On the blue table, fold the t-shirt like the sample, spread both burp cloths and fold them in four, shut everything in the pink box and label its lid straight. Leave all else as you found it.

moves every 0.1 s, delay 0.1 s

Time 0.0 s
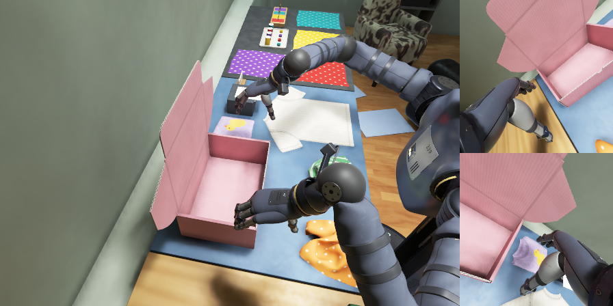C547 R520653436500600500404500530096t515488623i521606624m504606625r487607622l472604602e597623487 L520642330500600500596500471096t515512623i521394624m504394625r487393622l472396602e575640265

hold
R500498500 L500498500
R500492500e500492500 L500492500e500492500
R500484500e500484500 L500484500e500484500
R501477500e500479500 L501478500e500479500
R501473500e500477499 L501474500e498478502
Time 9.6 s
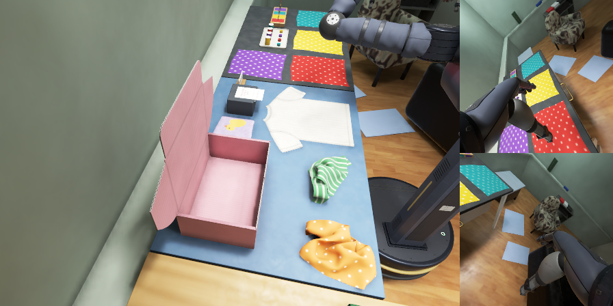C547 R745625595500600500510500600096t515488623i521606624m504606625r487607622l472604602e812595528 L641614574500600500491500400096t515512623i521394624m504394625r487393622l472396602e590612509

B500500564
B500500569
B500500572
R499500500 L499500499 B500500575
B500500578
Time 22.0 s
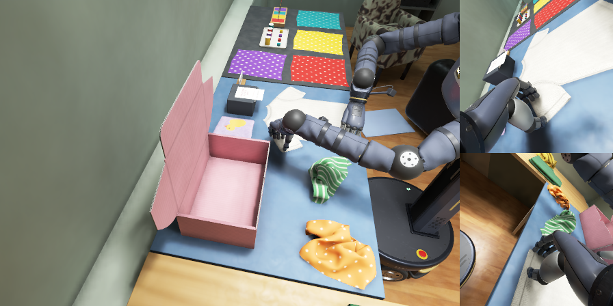C547 R613692447500600501471501404036t515522624i521572625m504572625r488573622l472575609e652649542 L549692442500600501511501401043t515482624i521424625m504424625r488423622l473421609e614645375

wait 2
R501502500 L501501500
R500503500 L500502500
R500503500 L500502500
R500503500
R500503500 L500501500
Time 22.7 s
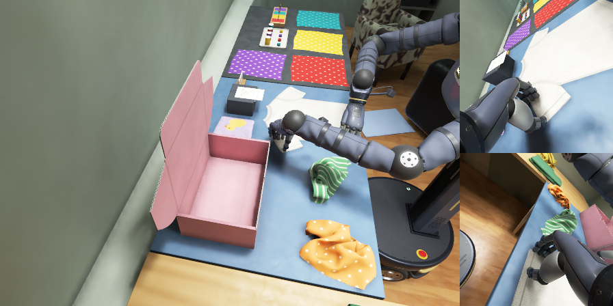C547 R613693447500600501471501404036t515522624i521572625m504572625r488573622l472575609e652649542 L549692441500600501511500401043t515482624i521424625m504424625r488423622l473421609e614645375

R500502500 L500501500
R500503500 L500502500
L500502500
hold
Rt501500500 L500502500
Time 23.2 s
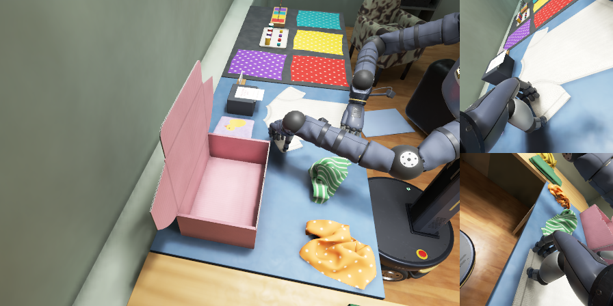C547 R613693446500600501471501404036t515521624i521572625m504572625r488573622l472575609e652649541 L549693442500600501511501401043t515482624i521424625m504424625r488423622l473421609e615645375

hold
L500502500t501501500
Rm500501501
hold
Lm500499500
hold
Rt501500501
R501503501t500505500i500495500m500495500r500495500l500495500 Lt500495500i500505500m500505500r500505500l500504500
R501503503 L500502501
R501503503t500506500i500495500m500495500r500495500l500495500 L500502503i500505500m500505500r500505500l500504500
R501503503i500495500m500495500r500495500l500495500 L500503503t500496500i500505500m500505500r500505500l500504500
R501503503t501505500i500495500m500495500r500495500l500495500 L499503503t500496500i500505500m500505500r500505500l500504500
R500503503t501505500i500495500m500495500r500495500l500495500 L499502502t500496500i500505500m500505500r500505500l500504500
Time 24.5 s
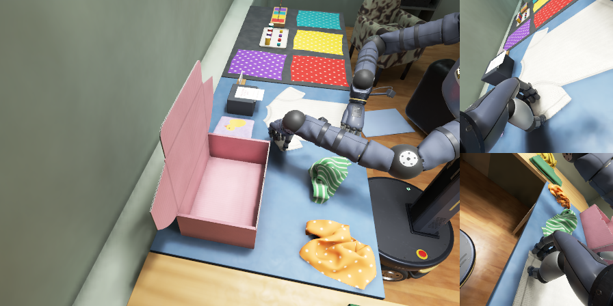C547 R614693447500600501471501404025t514525625i521566625m504566625r488567622l472569609e652649542 L549693442500600501511500401034t515479624i521430625m504430625r488429622l473426609e614645376

R500503503t501505500i500495500m500495500r500495500l500494500 L499502502t500495500i500505500m500505500r500505500l500504500
R501503503t501505500i500495500m500495500r500495500l500494500 L500503503t500495500i500505500m500505500r500505500l500505500
R501503503t500506500i500494500m500495500r500494500l500494500 L500503503t501495500i500505500m500505500r500505500l500505500
R501503503t500506500i500494500m500495500r500494500l501494500 L500503503t501495500i500505500m500505500r500505500l500505500
R501503503t500506500i500494500m500495500r500494500l501494500 L499503503t501494500i500505500m500505500r500505500l500505500
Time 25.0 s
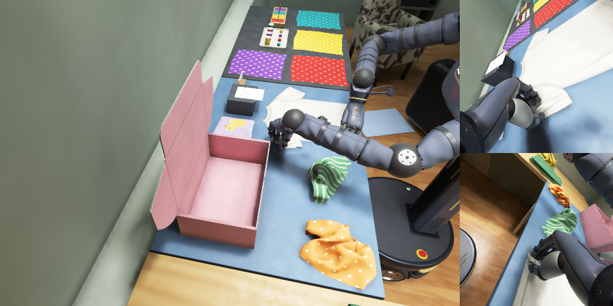C547 R614693449500600501471501404011t515532625i521558626m504558625r488558622l472560609e653649543 L549693444500600500511500401021t514474625i521437625m504438625r488438622l473433609e614645377

R500503503t500507500i500494500m500495500r500494500l500494500 L499503503t500494500i500505500m500505500r500505500l500505500
R500503502t501507500i500493499m500494500r500494500l500494500 L499503502t500494500i500506500m500505500r500505500l500505500
Rt500508499i500493498m500494499r500494499l500495500 L499504502t500494500i500506500m500505500r500505500l500505500
R500504501500499500500t501506499i500496499m500498499 L499504502t500494500i500506500m500505500r500505500l500506500
Rt502521493i498488496m500495497 Lt500493500i500506499m500505500r500506500l500506500
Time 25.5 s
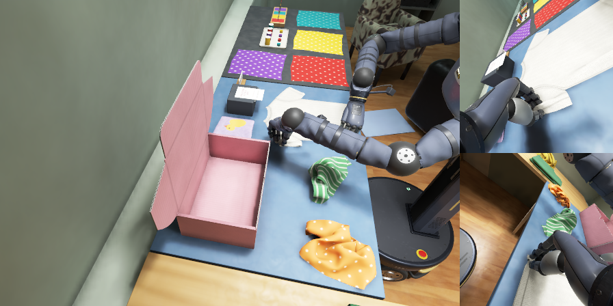C547 R614693450500600500471500404000t514536626i522552626m504552626r487549622l472550610e654649544 L548693445500600501511501401006t515466625i521445626m504445626r488445622l472441609e614645379

Rt504534485i497481492m501491495r500499500 Lt500493499i500507498m500506499r500506500l500506500
Rt506543476i497475488m501487493 Lt501495499i500504499m500502499l500506500
L500504499t502480493i499511496m500505497
Rt506543476 Lt504466485i498518492m501509495
R500503501i497475488 Lt506458477i497524488m501512494
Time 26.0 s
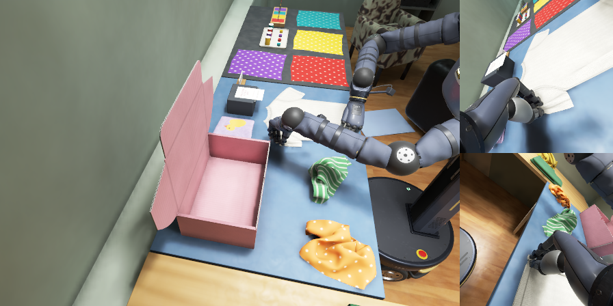C547 R615693450500600500472500404000t514538625i521551626m501551625r487547622l472549610e654649544 L548693446500600500511500401000t515464625i522449626m504449626r488453622l472450610e614645379

L499503500
hold
hold
Lt506459478i497524488
Lm502512494
hold
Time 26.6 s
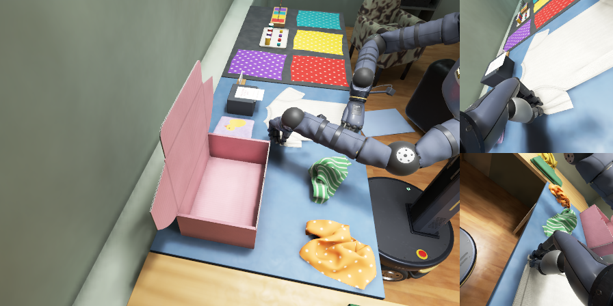C547 R615693450500600500472500404000t514538625i521551626m501551625r487547622l472549610e654649544 L548693446500600501511501401000t514462625i521449626m503450625r488453622l472451610e614645379

hold
hold
R500501502 L501496502t505459477
R500499502 L501489504
R500497503 L501485505
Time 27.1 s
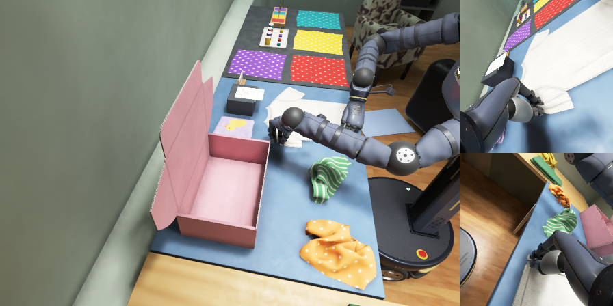C547 R615693450500600500472500404000t514538625i521551626m501550625r487547622l472549610e654649545 L549692446500600501511501401000t515462625i522449626m508449626r488453622l472451610e614645379

R501496503500501500500 L502484506499500500500
R501496502 L502484508
R500496502499500500500 L501485509
R500496503498500500500 L502487510499500500500
R501496504 L503487511498501500500
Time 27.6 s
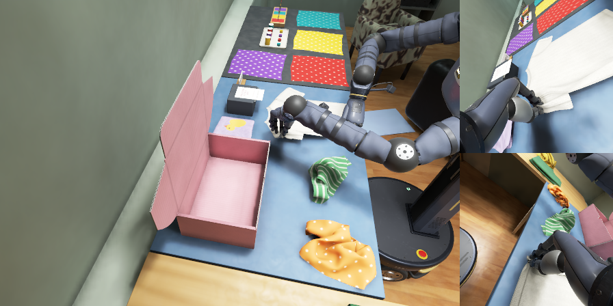C547 R615691451500600500471500404000t514539625i521552626m502548624r487547622l472549610e654648546 L549684450500600500511500401000t515462625i522449626m508449627r488453622l472451610e612642380

R501496504498500501500 L503487512498502500500
R501496503498500501500 L503488513498501500500
R501498503498500500500 L503490514498501500500
R501498504498500500500 L502491515498502500500
R501498505498500501500 L503493515498501500500
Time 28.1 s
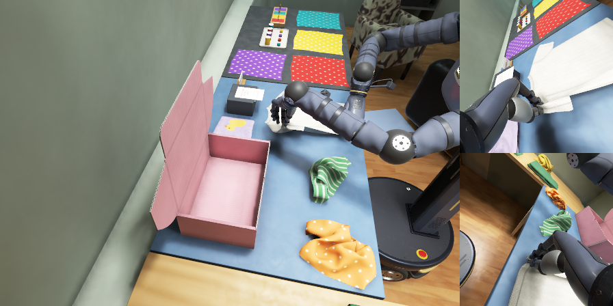C547 R615689453499600496471496404000t514539625i521552626m502548624r487547622l472549610e656648549 L551678456500600496509496400000t515462625i522449626m509449627r488453622l472451610e610638384

R501498505498500501500 L503494515498501500500
R502498504498500501500 L504496516497501500500
R502498504497500500500 L504497516497501500500
R501499505497500500500 L503497517498501500500
R501499505498500501500 L503497516498501500500
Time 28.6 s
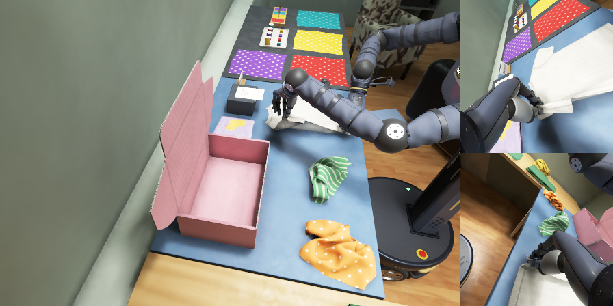C547 R615688455498600492471492405000t514539625i522552626m502548624r487547622l472549610e659648552 L552675465500600491507491401000t515462625i522449626m509449627r488453622l472451610e608635392

R501499503 L502499510
hold
hold
hold
R500500500
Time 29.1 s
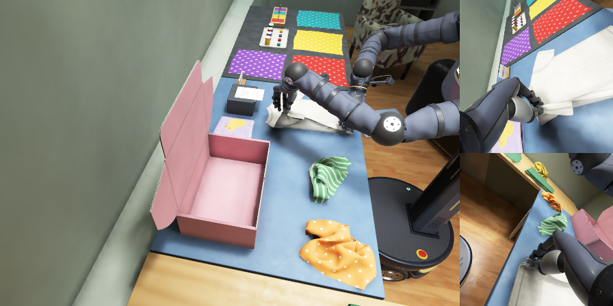C547 R616688456497599490471490405000t514539625i522552626m502548624r487547622l472549610e661649554 L553674469500599490506490401000t515462625i522449626m509449627r488453622l472451610e608634396

hold
hold
hold
hold
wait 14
R501500502499500500500 L503501508499501500500
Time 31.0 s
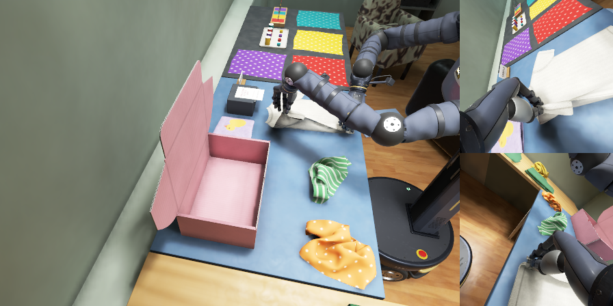C547 R616688456497600490471490405000t514539625i522552626m502548624r487547622l472549610e661649553 L553674469500599490506490401000t515462625i522449626m509449627r488453622l472451610e608634396

R501501504498500500500 L505502516498502499500
R502501506497500501500 L505503519498502499500
R502501506 L504504518498502500500
R502501504498500500500 L504506516498502501500
R501501503498500500500 L504507515498502500500
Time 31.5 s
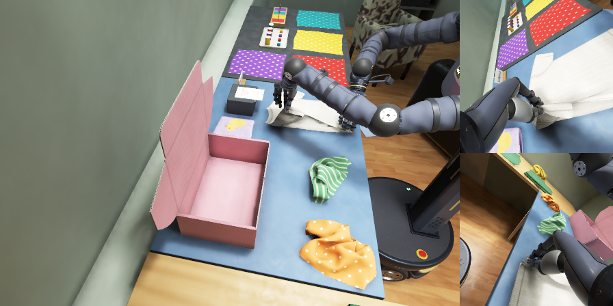C547 R616688459496599487471487405000t514539625i522552626m502548624r487547622l472549610e663649556 L555676477501599486503486401000t515462625i522449626m509449627r488453622l472451610e608633404

R501502504498500501500 L504509514498501500500
R501502505 L503510515499501500500
R501502505499500500500 L503512514499502500500
R501502504498500500500 L503513513498502501500
R501503504498500501500 L502514511498501501500
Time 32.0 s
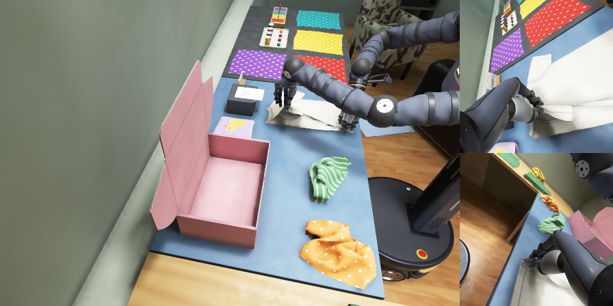C547 R617689461496599484472483406000t514540625i522552626m502548624r487547622l472549610e666650558 L557682485501599483500483401000t515462625i522449626m509449627r488453622l472451610e609633413

R501503504498500501500 L502515510498501500500
R501503504498500501500 L502516510498502500500e504494519
R501504504498500501500 L502515509498502500500e504492517
R501503503 L501508505
R501501501499500500500 L501502501499500500500
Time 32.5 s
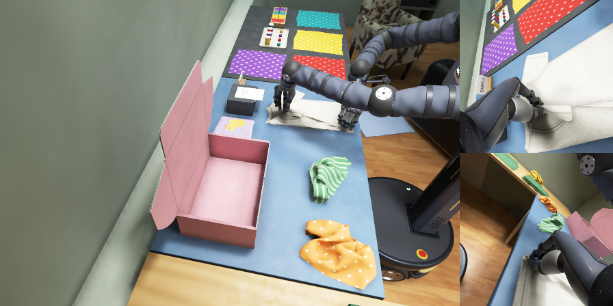C547 R617691463494598480472479406000t514540625i522552626m502548624r487547622l472549610e670651560 L558690490500598479497479402000t515462625i522449626m509449627r488453622l472451610e612631423

L500500499
hold
hold
hold
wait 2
R500500500 L500500501
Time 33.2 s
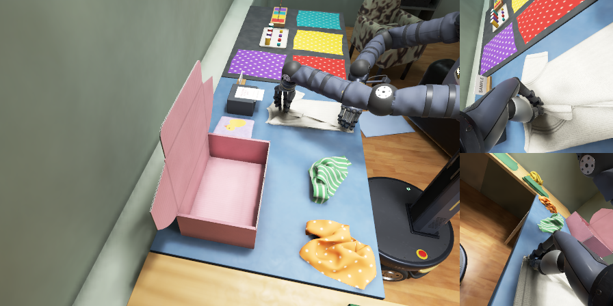C547 R617691463494598480472479406000t514540625i522552626m502548624r487547622l472549610e670651561 L558690490500598479497479402000t515462625i522449626m509449627r488453622l472451610e612630424

R501500504t505536481i497479490m502494496r500503501l499503500 L500501504t504465482i497519491m496510494r500497500l499497500
R501501508t503514493i499498498m501505499r500508500l497511501 L501501508t502486494i498502498m496496498r499489501l498489501
R502501510t501489499i499513500m501519501r499518501l499521501 L502501511500500501500t501510499i499484500m498486500r499480500l499479501
R502500510t501480500i499517500m500522502r500521500l501521500 L502501511t501518500i500480499m500483499r500479500l501479500
R502500509501500500500t501476501i499519499m502520501l502513499 L502500510t501522501i500480499m500485499r501486499l502487499
